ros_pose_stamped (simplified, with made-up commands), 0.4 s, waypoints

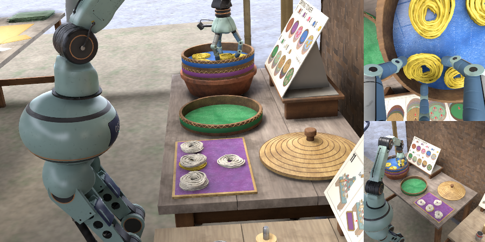R 476 300 177, 0 0 -100, 67 74 0, 73, tips 0 -45 146, 39 22 146, -38 22 146. Base. Camera 387 -1579 690, -5 92 -38, 100 2 -8
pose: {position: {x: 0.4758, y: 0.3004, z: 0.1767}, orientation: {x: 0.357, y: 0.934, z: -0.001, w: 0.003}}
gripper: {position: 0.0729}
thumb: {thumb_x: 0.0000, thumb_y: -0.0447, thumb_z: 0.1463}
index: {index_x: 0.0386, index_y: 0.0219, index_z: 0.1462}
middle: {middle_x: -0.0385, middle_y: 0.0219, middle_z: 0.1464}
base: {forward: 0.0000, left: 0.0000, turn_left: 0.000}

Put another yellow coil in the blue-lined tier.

pose: {position: {x: 0.4755, y: 0.3003, z: 0.1513}, orientation: {x: 0.357, y: 0.934, z: 0.000, w: 0.003}}
gripper: {position: 0.0578}
thumb: {thumb_x: 0.0000, thumb_y: -0.0387, thumb_z: 0.1458}
index: {index_x: 0.0313, index_y: 0.0172, index_z: 0.1452}
middle: {middle_x: -0.0309, middle_y: 0.0178, middle_z: 0.1454}
